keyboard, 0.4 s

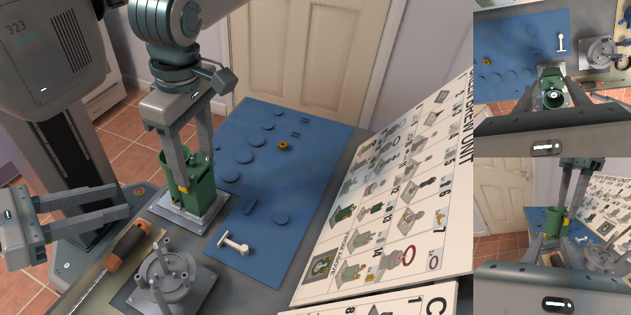R -228 440 353, 76 34 55, 59 0 -81, 46. L -91 409 404, 0 100 0, -47 0 -88, 68. Camera 538, -3 70 72, 100 4 0

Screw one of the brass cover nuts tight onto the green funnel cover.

L> r36 w5 q5
